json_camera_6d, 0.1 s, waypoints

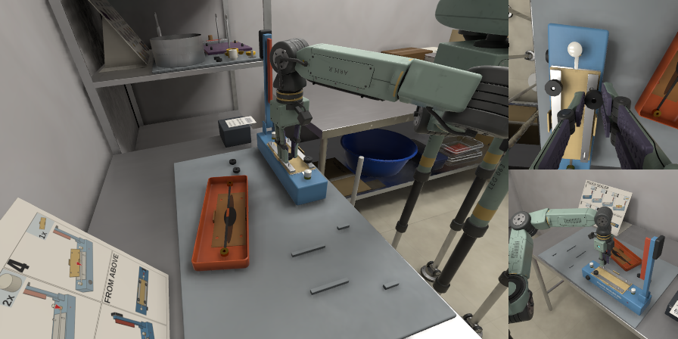R 94 -47 698, 6 83 55, -92 26 -29, 22. Base. Camera 1281, -6 -83 -55
{"arm": {"position": [0.094, -0.047, 0.698], "rotation": [0.382, 0.491, -0.783, -0.922, 0.258, -0.288], "gripper": 0.022}, "base": [0.000, 0.000, 0.000]}

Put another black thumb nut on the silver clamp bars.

{"arm": {"position": [0.095, -0.041, 0.702], "rotation": [0.423, 0.479, -0.769, -0.905, 0.277, -0.325], "gripper": 0.000}, "base": [0.000, 0.000, 0.000]}
